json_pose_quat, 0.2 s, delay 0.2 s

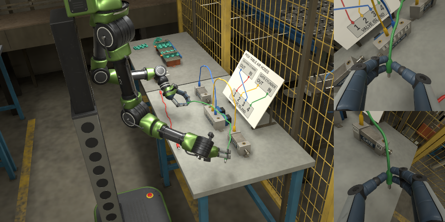R 467 -411 961, 79 19 -58, 50 -75 43, 6, tips 0 -13 143, 12 10 146, -12 11 146. L 448 98 961, 72 -36 -59, -64 -67 -38, 6, tips 0 11 142, 12 -11 146, -12 -12 146. Base. Camera -26 -1524 2003, 18 82 -54, 96 -26 -9
{"right": {"position": [0.467, -0.411, 0.961], "rotation": [0.074, 0.820, 0.347, 0.450], "gripper": 0.006, "thumb": [0.000, -0.013, 0.143], "index": [0.012, 0.010, 0.146], "middle": [-0.012, 0.011, 0.146]}, "left": {"position": [0.448, 0.098, 0.961], "rotation": [0.007, -0.792, 0.408, -0.453], "gripper": 0.006, "thumb": [0.000, 0.011, 0.142], "index": [0.012, -0.011, 0.146], "middle": [-0.012, -0.012, 0.146]}, "base": [0.000, 0.000, 0.000]}

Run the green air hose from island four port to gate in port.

{"right": {"position": [0.492, -0.396, 0.974], "rotation": [0.090, 0.790, 0.171, 0.582], "gripper": 0.000, "thumb": [0.000, 0.016, 0.126], "index": [0.012, -0.013, 0.133], "middle": [-0.012, -0.013, 0.134]}, "left": {"position": [0.468, 0.063, 0.974], "rotation": [-0.009, -0.769, 0.261, -0.584], "gripper": 0.000, "thumb": [0.000, -0.016, 0.126], "index": [0.012, 0.014, 0.133], "middle": [-0.012, 0.013, 0.133]}}
